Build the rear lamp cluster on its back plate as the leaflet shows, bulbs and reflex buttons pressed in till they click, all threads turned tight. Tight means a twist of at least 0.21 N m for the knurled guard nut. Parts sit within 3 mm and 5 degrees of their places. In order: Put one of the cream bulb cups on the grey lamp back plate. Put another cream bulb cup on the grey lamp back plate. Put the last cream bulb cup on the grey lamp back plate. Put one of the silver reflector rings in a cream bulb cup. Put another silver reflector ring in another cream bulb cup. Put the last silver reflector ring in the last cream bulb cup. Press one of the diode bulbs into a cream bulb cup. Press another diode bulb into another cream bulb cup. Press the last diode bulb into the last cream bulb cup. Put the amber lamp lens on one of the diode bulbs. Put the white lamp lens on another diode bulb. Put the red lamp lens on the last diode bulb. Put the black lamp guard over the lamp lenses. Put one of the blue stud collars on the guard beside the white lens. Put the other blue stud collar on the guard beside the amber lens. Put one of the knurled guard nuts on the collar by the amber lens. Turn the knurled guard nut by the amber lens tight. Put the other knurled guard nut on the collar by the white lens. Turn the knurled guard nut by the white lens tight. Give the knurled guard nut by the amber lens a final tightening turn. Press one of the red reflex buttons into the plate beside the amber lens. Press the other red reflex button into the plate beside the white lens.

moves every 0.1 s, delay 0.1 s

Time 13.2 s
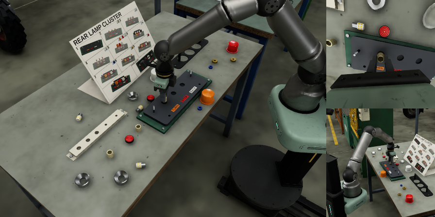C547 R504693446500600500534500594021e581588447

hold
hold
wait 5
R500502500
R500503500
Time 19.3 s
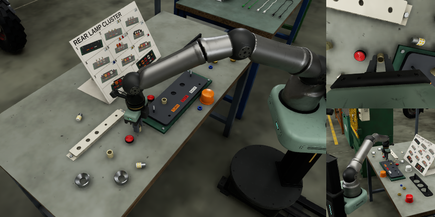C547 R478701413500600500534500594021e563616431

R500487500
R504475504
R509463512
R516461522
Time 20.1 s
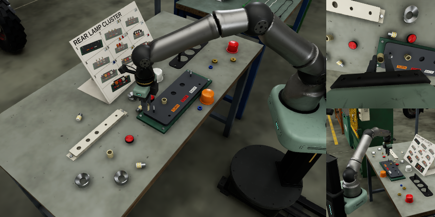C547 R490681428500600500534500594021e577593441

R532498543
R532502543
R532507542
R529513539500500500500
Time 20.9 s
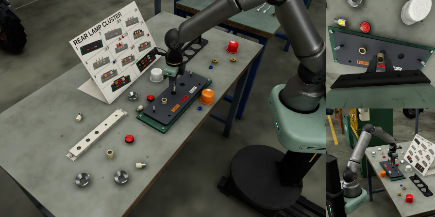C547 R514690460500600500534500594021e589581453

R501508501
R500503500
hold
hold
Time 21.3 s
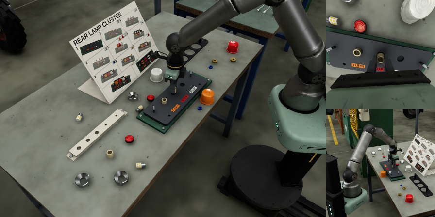C547 R514693460500600500533500594021e588582453

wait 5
R500501500
R501503500
R501504500
R500505500
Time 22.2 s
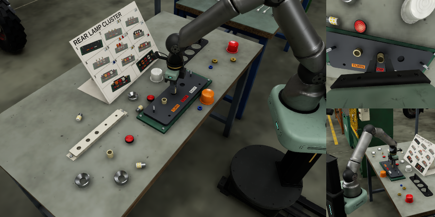C547 R514694460500600500534500594021e587582453

R500505500
R500505500
R500504500
R500503500
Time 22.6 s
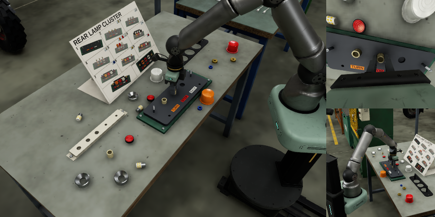C547 R514696460500600500534500594021e586583453

R500502500
hold
hold
R500501500500500500519
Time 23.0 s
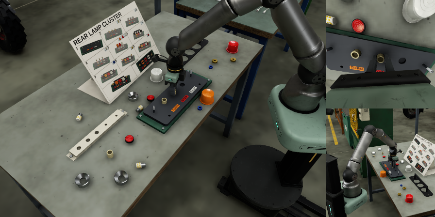C547 R514697460500600500534500594021e586583453

hold
R500500500
hold
R500495500
R500488500
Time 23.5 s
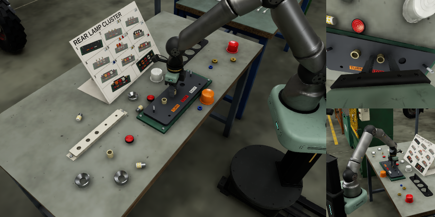C547 R514697460500600500533500594040e586583453

R497478496499503499500
R491469489499508497500
R484470479498514495500
R477479469496520493500
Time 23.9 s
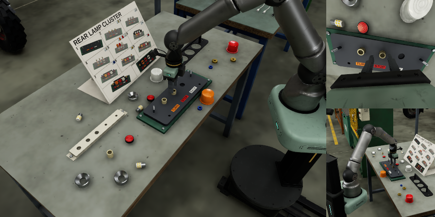C547 R511685455504600498544500590040e587582451

R472490464495524491500
R470498461494525491500
R471502460493526493500
R471504461492526494500
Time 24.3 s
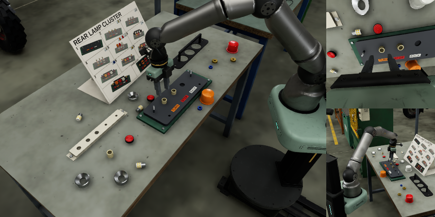C547 R500682441513598488571500570040e575594446

R470504461491526494500
R470505461490526495500
R470504461490526496500
R470504461489526497500
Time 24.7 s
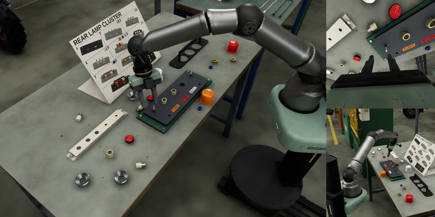C547 R487684424513594470593499537040e566608444

R470504461489526499500
R470504461489526500500
R470503460489527501500
R469504461489527502500
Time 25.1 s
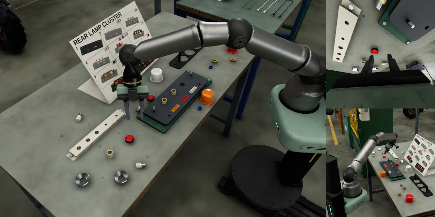C547 R473685406500588452600500499040e562616440

R470504462490526503500
R470506462490526503500
R472509465491524504500
R476511471493520505500
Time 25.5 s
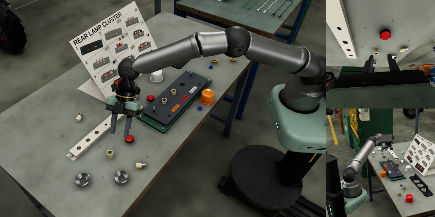C547 R460688389477580444592499460040e561619434

R483512479495515504500
R490512489497509503500
R495510495499505502500
R498507498
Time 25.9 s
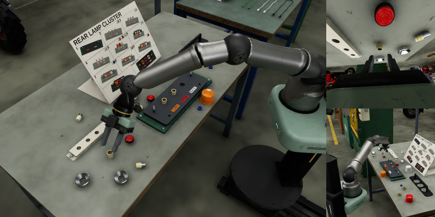C547 R454693382463575445583500444040e561622431

hold
R500501501
hold
hold
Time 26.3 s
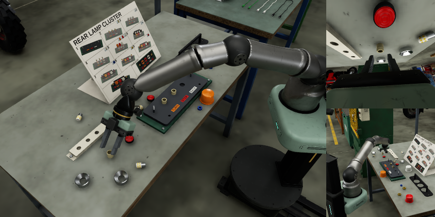C547 R454694381462574445582500443040e561622430

R500506500
R500511500
R500512500
R501510500
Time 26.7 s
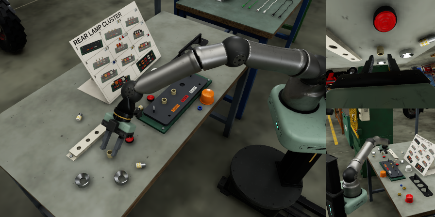C547 R454697381462574445582500443040e560624431

R500507500
hold
R500501501
hold
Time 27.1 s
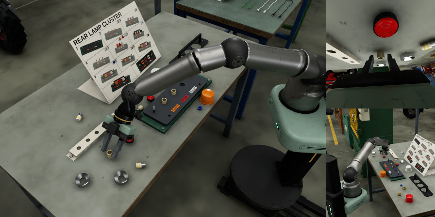C547 R454699382462574445582500443040e560625431

R500500500
hold
R500500500500500500470
R500500500
hold
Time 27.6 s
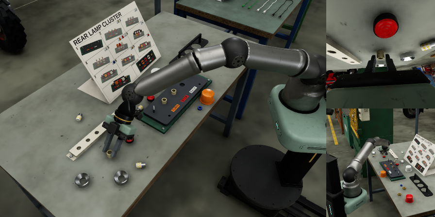C547 R454699382462574445582500443021e560625431

hold
R500499500
R500492500
R501483502
R506471508500498500500
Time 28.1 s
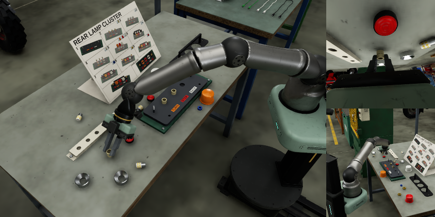C547 R454696382462574445582500443021e560622431

R513463516500497500500
R520466526500496500500
R526476534500494499500
R530487539500493499500
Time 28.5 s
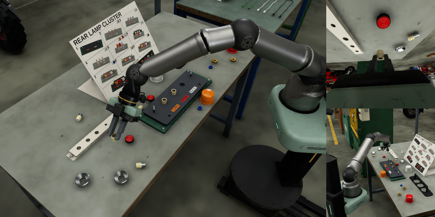C547 R464681395466574443586500449021e567607439

R531493541500493500500
R532497541500493499500
R532500541500493499500
R532501542500492500500
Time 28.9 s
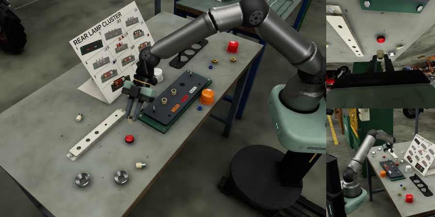C547 R476680410471574440590501457021e574596451

R532501542500492499500
R532501542500493499500
R532501542500493500500
R532501542500493500500
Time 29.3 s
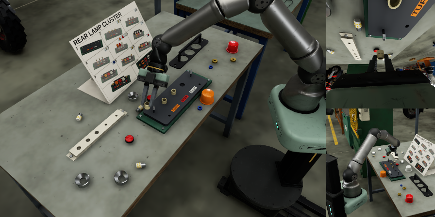C547 R490680429477574437594501467021e581589462

R531501541500493499500
R531500541500492499500
R532501542500492499500
R532501542500493499500
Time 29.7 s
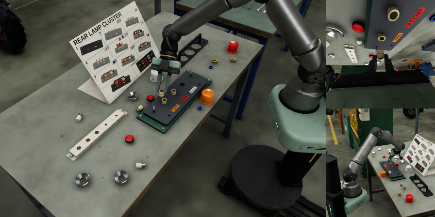C547 R505680447484574435597500477021e587586470

R531502542500493500500
R531505542500493500500
R531509540500493499500
R527515534500494499500
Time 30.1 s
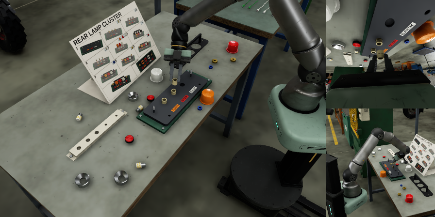C547 R518682465491574434599500487021e591585478

R521520527500495500500
R512520517
R505516507
R501510501
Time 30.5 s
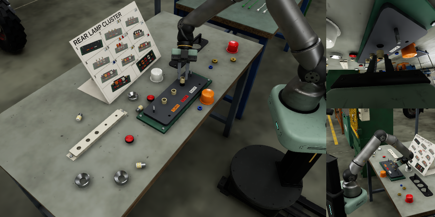C547 R525690473494574433600500492021e590588483

R500505500
R499502500
hold
hold
hold
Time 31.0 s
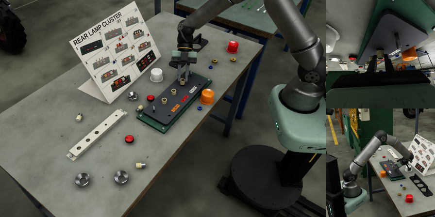C547 R524692473494574433600500492021e589588483

R500501500
R500503500
R500504500
R500504499
R500504499
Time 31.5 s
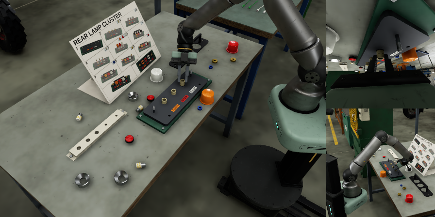C547 R524693473494574433600500492021e589589483

R500505500
R500505500
R500504500
R500502500
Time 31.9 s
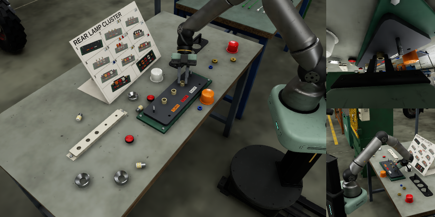C547 R524695473494574433600500492021e588590484

hold
R500501500
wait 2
R500501500500500500540
R500501500500500500540
R500501500500500500527
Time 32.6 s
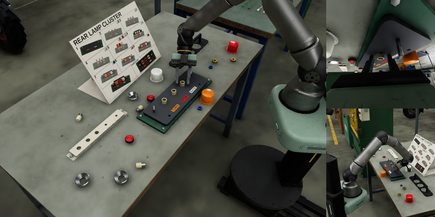C547 R524695473494574433600500492061e588590484

R500500500
hold
hold
R500495500
R500487500
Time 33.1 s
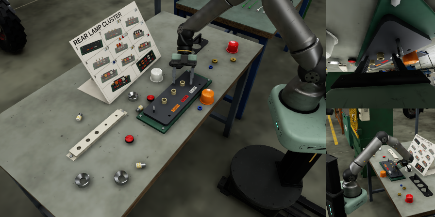C547 R524695473494574433600500492066e588590484

R494482498503496500500
R483480495508490500500
R470485492513484500500
R460492490518479501500
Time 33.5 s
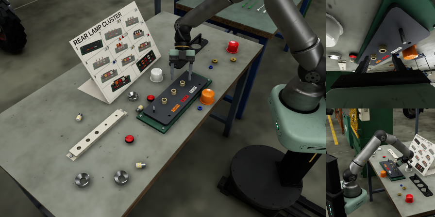C547 R519687471501579439600501502066e586589478

R455499488520476503500
R454503487520475506500
R454505488520475508500
R453506488519474509500
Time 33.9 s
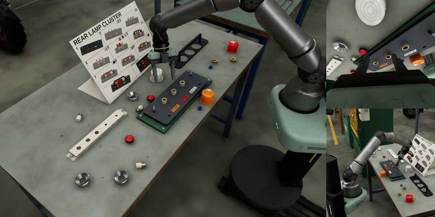C547 R500687467513594468593501538066e573599465

R453507488518474511500
R454509488517475513500
R458510489515477514500
R463513491511480513500
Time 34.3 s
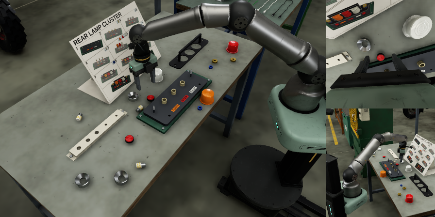C547 R480690461503600497572500570066e565609454

R473514494508486510500
R485514497505492506500
R493512499502496503500
R497508500
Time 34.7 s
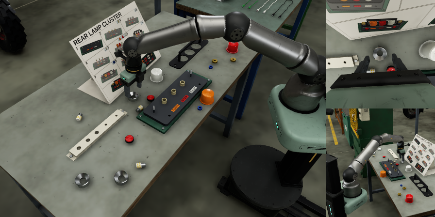C547 R470695459491599507558500582066e562614451

R499504500
hold
hold
hold
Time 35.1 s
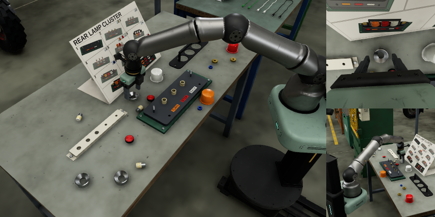C547 R469697459490599507557500582066e562614451

R500505500
R500511500
R500513500
R500510500
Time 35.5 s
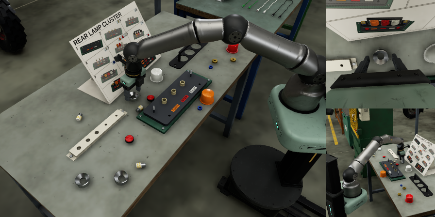C547 R469701459490599507557500582066e561616451

R500506500
R500504500
hold
hold
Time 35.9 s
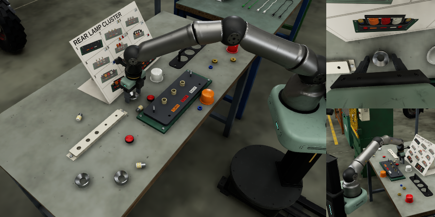C547 R469703459490599507557500582066e561616451

hold
R500500500500500500471
hold
hold
hold
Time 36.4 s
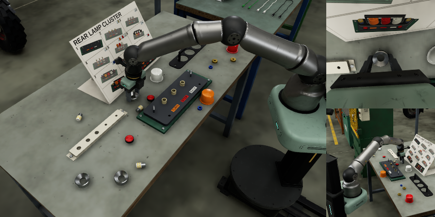C547 R469703459490599507557500582047e561616451

R501497500
R502490500
R509483497
R522478492
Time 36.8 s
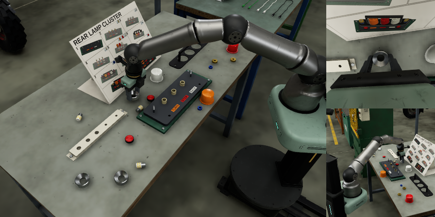C547 R471699458490599507557500582047e563612451

R533478488
R539480486
R542485485
R544487484
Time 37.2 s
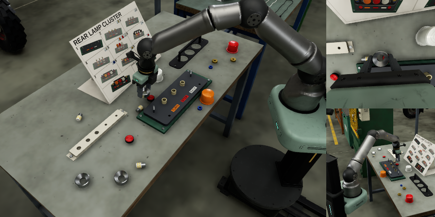C547 R487690452490599507557500582047e575594447

R541491485
R535496487
R525502491
R514506495
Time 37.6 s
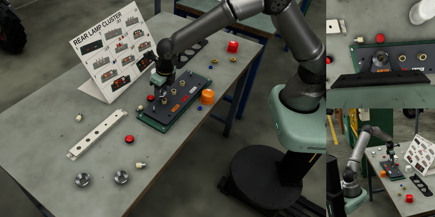C547 R502688447490599507557500582047e586584445

R505507498
R501505499
R500503500
hold
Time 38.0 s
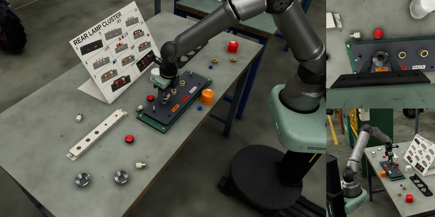C547 R504691446490599507557500582047e586584444

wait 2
R500501500
R500503500
R500504499
R500504499
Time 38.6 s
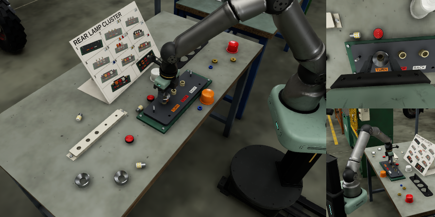C547 R504692446490599507557500582047e585584444

R500504500
R500505501
R500505500
R500505500
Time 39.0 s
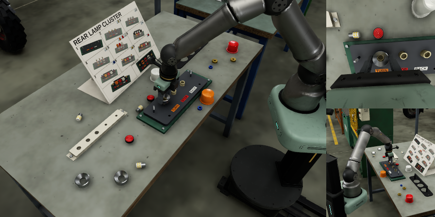C547 R504694446490599507557500582047e584585444

R500504500
R500504500
R500504500
R500504500
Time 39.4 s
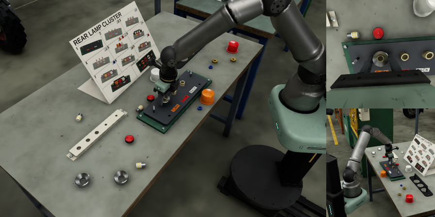C547 R504695446490599507557500582047e584586444

hold
hold
R500500500500500500520
hold
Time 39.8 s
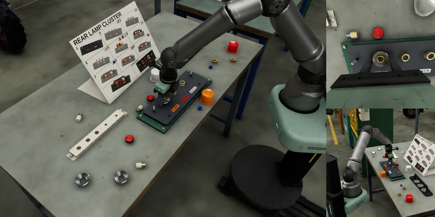C547 R504696446490599507557500582047e583586444

hold
hold
R500499500
R500493500
R500485499
